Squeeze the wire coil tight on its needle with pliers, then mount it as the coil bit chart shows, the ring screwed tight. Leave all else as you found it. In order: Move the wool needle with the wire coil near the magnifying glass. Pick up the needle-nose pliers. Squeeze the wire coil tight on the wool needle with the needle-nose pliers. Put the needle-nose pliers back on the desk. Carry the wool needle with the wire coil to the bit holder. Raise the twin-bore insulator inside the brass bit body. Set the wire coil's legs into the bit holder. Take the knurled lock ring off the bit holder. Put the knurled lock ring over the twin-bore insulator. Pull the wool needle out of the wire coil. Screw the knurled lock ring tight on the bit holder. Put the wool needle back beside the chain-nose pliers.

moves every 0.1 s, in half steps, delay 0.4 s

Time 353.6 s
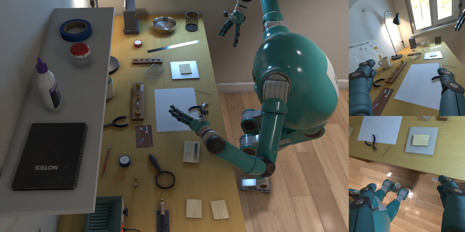C547 R572778649469590469465519592126t500425646i512574647m488574647e628737730 L514781522456508589586531540126t500575645i512426647m488426647e598822477

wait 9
R500500500498502499500t500501500i500499500m500499500 L499500502t500499500i500501500m500501500
R500500500496514496500t500509500i500491500m500491500 L492506507496496494500t500491500i500509500m500509500
R500500500491526491500t500512500i500488500m500488500 L484512514492492489500t500488500i500512500m500512500
R500500500489532490500t500511500i500489500m500489500 L478516522489490486500t500489500i500511500m500511500
R500500500489532490500t500508499i500490499m500490499 L473518527489488481500t500492500i500511500m500511500
R500500500490532488500t500506500i500489500m500489500 L473520527487488480500t500493500i500511500m500511500
R500500500488532488500t500506500i500489500m500489500 L473520527487488480500t500494500i500511500m500511500
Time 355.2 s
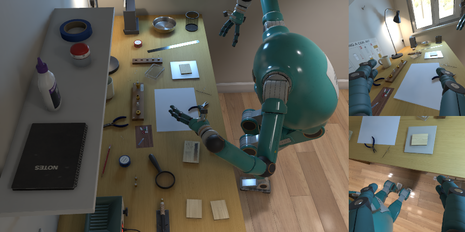C547 R572778649469590470472522593120t500431646i512568647m488568647e628737730 L513782523455511588586529541121t500570646i512432647m488432647e598822477

R500500500487532489500t500506500i500488500m500488500 L471520528487486480500t500494500i500511500m500511500
R500500500487532489500t500507500i500489500m500489500 L471520528487486480500t500494499i500511496m500511496
R500500500489532490500t500508500i500489500m500489500 L471520528486488482500t500493499i500511492m500511492
R500500500489532490500t500509500i500488500m500488500 L473520527486488482500t500492500i500513486m500513486
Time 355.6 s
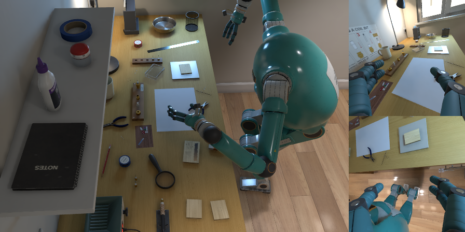C547 R572778649469590470497531595095t500441646i512554647m488554647e628737730 L507786528450524583586522546095t500558646i512446647m488446647e597817473

R500500500489532490500t500509500i500488500m500488500 L474520530487486480500t500491497i500512488m500512488
R500500500488532488500t500509500i500488500m500488500 L476518531487486480500t500491494i500511492m500511492
R500500500488532488500t500508500i500489500m500489500 L480518531487488480500t500491490i500510496m500510496
R500500500489532490500t500511500i500494500m500494500 L485518530487488480500t500488487i500509499m500509499
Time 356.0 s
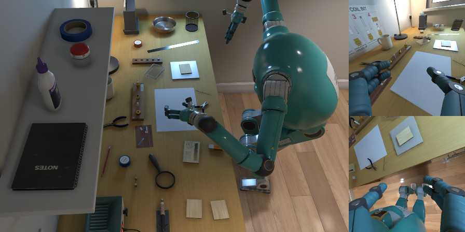C547 R572778649469590469522538590074t500450646i512541647m488541647e628737730 L501791534447540575584514552073t500550645i512461641m488461641e592808469

R500500500489532490500t500512500i500496500m500496500 L490518533487488480500t500489490i500513500m500513500
R500500500487532489500t500512500 L496516536487488480500t500492494i500507500m500507500
R500500500487532489500t500503499i500495499m500495499 L502514537487488480500t500494498i500506500m500506500
R500500500489532490500t500511496i500489497m500489497 L507514539486486482500t500495500i500503500m500503500
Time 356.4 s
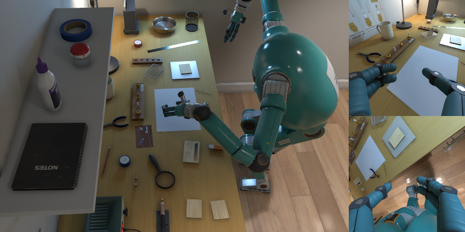C547 R572778649469590469546542578049t500460646i512527647m488527647e628737730 L496796540447554565581507559046t500538638i512475631m488475631e585797466

R500500500490532488500t500504499i500497499m500497499 L513512537486486482500t500494500
R500500500490532488500t500510498i500495499m500495499 L519512538487488480500t500493500
R500500500487532489500t500498502i500506502m500506502 L526510542487488480500t500493500
R500500500487532489500 L533510545487488480500t500494500
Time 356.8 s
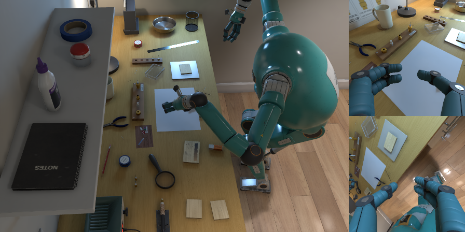C547 R572778649469590469566544560034t500471645i512523646m488523646e628737730 L496799548451568555575502566026t500527629i512484631m488484631e576785466

R500500500487532489500i500505501m500505501 L540508546487488480500t500495500
R500500500489532490500 L542506545487488480500t500498499i500503499m500503499
R500500500489532490500 L546506547487488480500t500498500i500501500m500501500
R500500500490532488500 L546508547487488480500
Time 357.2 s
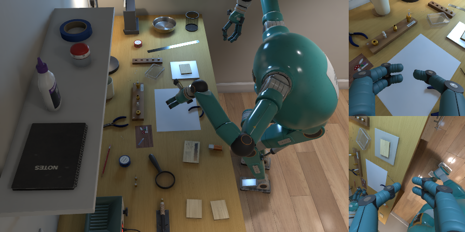C547 R572778649469590469582542539025t500478644i512520646m488520646e628737730 L501802556456579543569499573017t500519630i512485631m488485631e566775469

R500500500488532488500 L547508550487488480500i500499500m500499500
R500500500487532489500 L545506549487486480500
R500500500487534489500 L546508547487488480500
R500500500489534490500 L546510547487488480500e451486567
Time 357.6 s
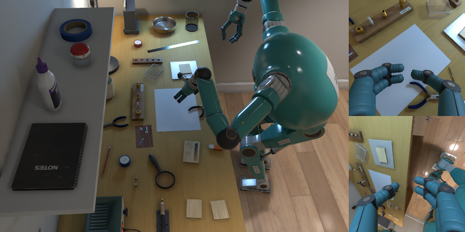C547 R572778649469590470592537514031t500475646i512523647m488523647e628737730 L510804566465588531561497579012t500516629i512487631m488487631e553776479

R500500500489532490500 L548510548488488479500e457466561
R500500500487532489500 L549512546488488479500e462458564
R500500500487532489500 L551518545487488480500e466462564
R500500500489532490500 L553520542487488480500e472466562
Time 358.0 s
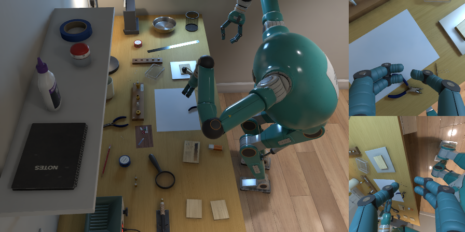C547 R572778649469590470595529488031t500475646i512524647m488524647e628737730 L520806576475595520553496585012t500515630i512486631m488486631e540779494

R502500501489532490500 L552524535491488482500e479486552
R500500500487532489500 L548528526492490485500e485494539
R500500500488532488500 L540528518494494490500e490492533
R500500500490532488500 L532524511495496493500e493496519
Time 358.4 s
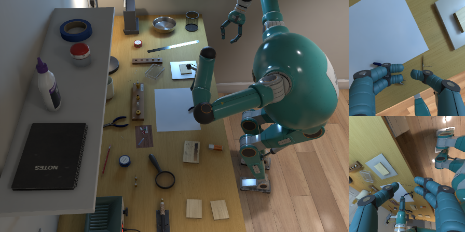C547 R572778649469590470591519463031t500475646i512524647m488524647e628737730 L531809586488599508544498590012t500515630i512486631m488486631e532771508

R500500500489532490500 L527520509496496494500
R500500500489528490500 L522516509498498495500
R500500500492518494500 L513510506
L504504502499500497500
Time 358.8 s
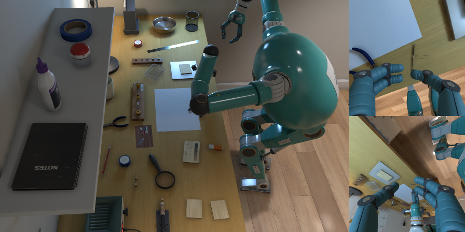C547 R572778649469590470581508441031t500475646i512524647m488524647e628737730 L541815591497600502538500592012t500515630i512486631m488486631e528768517

R500500500
hold
L500502500
L498516504
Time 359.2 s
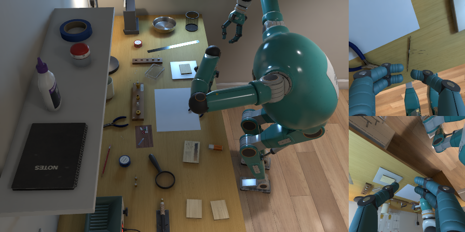C547 R572778649469590469569499428031t500475646i512524647m488524647e628737730 L545817592500600500537500593012t500515630i512486631m488486631e527769521

L497532505502502501500
L497538505
L498534504
L497520501500502500500
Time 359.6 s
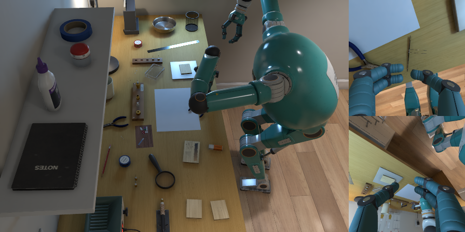C547 R572778649469590469570500428031t500475646i512524647m488524647e628737730 L545818592500600500537500593012t500515630i512486631m488486631e527770521

hold
L500500500
hold
hold
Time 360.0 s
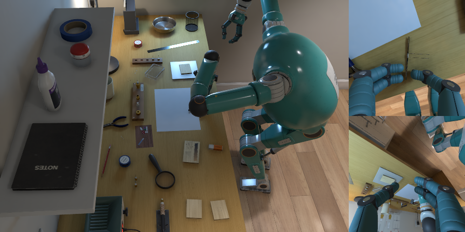C547 R572778649469590469570500428031t500475646i512524647m488524647e628737730 L545825593500600500538500592012t500515630i512486631m488486631e527774521

L500502500
L500504500
L500506500
L500506500
L500500500
hold
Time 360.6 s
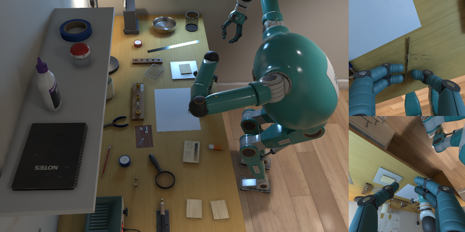C547 R572778649469590469570500428031t500475646i512524647m488524647e628737730 L545826593500600500539500592012t500515630i512486631m488486631e528775521

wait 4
Lt500497500i500502500m500502500
Lt500495500i500505500m500505500
L500502500t500495500
Lt500496500i500505500m500505500
Lt500496500i500505500m500505500
L500504500i500505500m500505500
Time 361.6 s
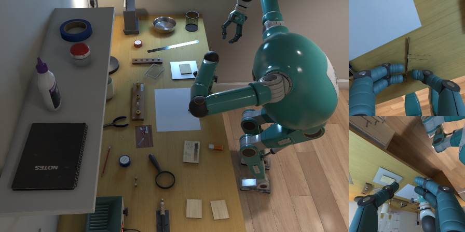C547 R572778649469590469570500428031t500475646i512524647m488524647e628737730 L545826593500600500539500592011t500515630i512486631m488486631e528775521

Lt500496500
L500502500t500500499i500501500m500501500
Lt500498498i500502499m500502499
hold
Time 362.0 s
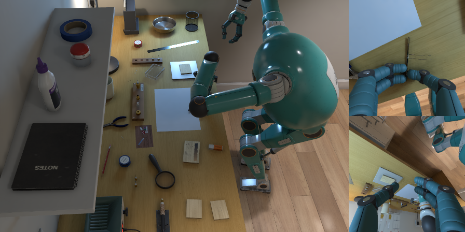C547 R572778649469590469570500428031t500475646i512524647m488524647e628737730 L545826593500600500539500592000t500509630i512492631m488492630e528775521

hold
Lt500497499i500502499
hold
Lm500502499
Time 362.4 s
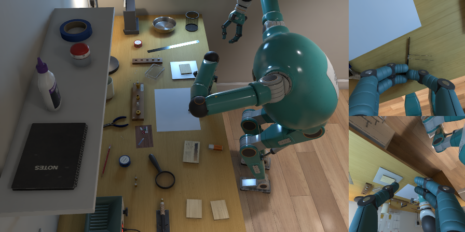C547 R572778649469590469570500428031t500475646i512524647m488524647e628737730 L545826593500600500539500592000t500508629i512494630m488494630e528775521

hold
L500500500
L500492500
L500484500
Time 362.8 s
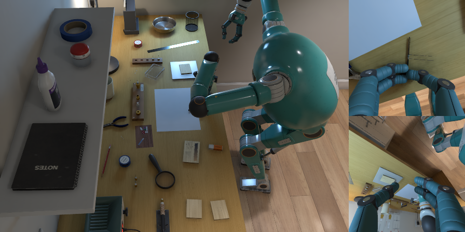C547 R572778649469590469570500428031t500475646i512524647m488524647e628737730 L545826593500600500539500592000t500507629i512494630m488494630e528775521

L496470503501492503500
L491458505503484504500
L479460512508464506500
L466470519513442509500
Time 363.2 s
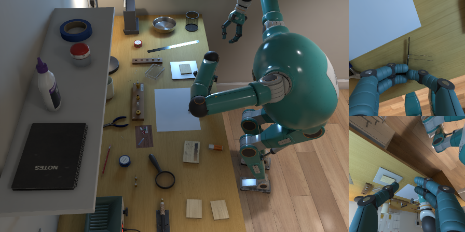C547 R572778649469590469570500428031t500475646i512524647m488524647e628737730 L545825593500600500539500592000t500507629i512494631m488494630e528775521

L462478523515430510500
L459480524518428509500
L459480524519428507500
L459480524519428503500
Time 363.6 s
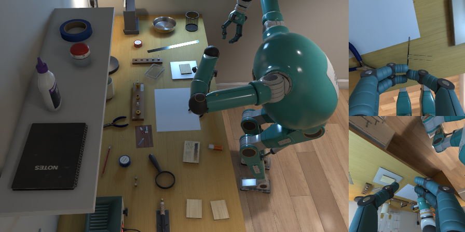C547 R572778649469590469570500428031t500475646i512524647m488524647e628737730 L541818595496600504520497598000t500507629i512494631m488494630e527771521

L458480526519426498500
L458480526517426497500e496492513
L459480524518428495500
L459480524519430494500
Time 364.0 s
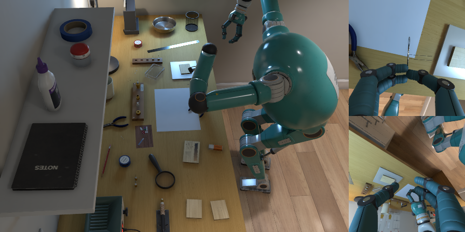C547 R572778649469590469570500428031t500475646i512524647m488524647e628737730 L532813600486598512467484593000t500507629i512494631m488494630e527769521

L458480526521428495500
L456480525521428495500
L458480526521428493500
L456480525521428490500
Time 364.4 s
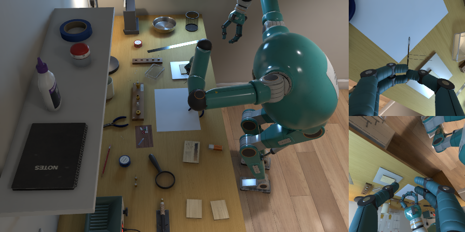C547 R572778649469590469570500428031t500475646i512524647m488524647e628737730 L523809606481597515424476560000t500507629i512494631m488494630e526768524

L456480525519428489500
L456478525518428486500
L458478526519430485500
L458478526517428484500
